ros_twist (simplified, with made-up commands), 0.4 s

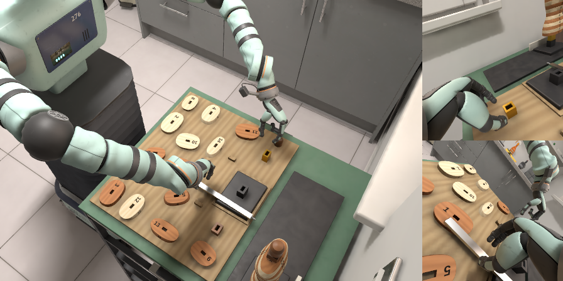R 547 -41 62, 3 0 -100, 3 100 0, 28, tips 13 19 104, 18 59 105, 4 60 105. L 637 181 82, 0 -46 -89, -100 0 0, 17, tips 13 -19 104, 13 -60 105, 5 -36 62. Base. Camera 856 -448 983, -32 48 -82, 83 55 -1

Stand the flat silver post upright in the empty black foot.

right_twist: {linear: {x: 0.054, y: -0.003, z: 0.006}, angular: {x: -0.01, y: 0.10, z: -0.02}}
right_gripper: {position: 0.029}
right_thumb: {thumb_x: 0.000, thumb_y: 0.000, thumb_z: 0.000}
right_index: {index_x: 0.000, index_y: 0.000, index_z: 0.000}
right_middle: {middle_x: 0.000, middle_y: 0.000, middle_z: 0.000}
left_twist: {linear: {x: 0.000, y: 0.000, z: 0.000}, angular: {x: 0.00, y: 0.00, z: 0.00}}
left_gripper: {position: 0.017}
left_thumb: {thumb_x: 0.000, thumb_y: 0.000, thumb_z: 0.000}
left_index: {index_x: 0.000, index_y: 0.000, index_z: 0.000}
left_middle: {middle_x: 0.000, middle_y: 0.000, middle_z: 0.000}
cmd_vel: {linear: {x: 0.000, y: 0.000}, angular: {z: 0.000}}
